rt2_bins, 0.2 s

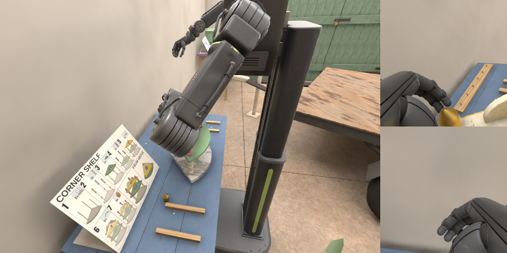R 421 -380 471, 14 52 -85, 96 -26 0, 30, tips 13 18 104, 17 61 105, 3 60 105, -10 61 102, -24 62 92. L 361 6 283, -4 -36 -93, -84 52 -17, 34, tips 13 -16 104, 20 -62 105, 6 -63 105, -9 -34 55, -18 -33 50. Base. Camera 87 742 729, 20 -81 -55, -98 -21 -4

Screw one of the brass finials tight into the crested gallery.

0 128 128 128 128 128 128 157 128 128 128 128 128 128 128 128 128 128 128 128 128 128 128 128 128 128 126 140 154 147 128 128 128 128 128 128 128 128 128 128 128 128 128 128 128 128 128 128
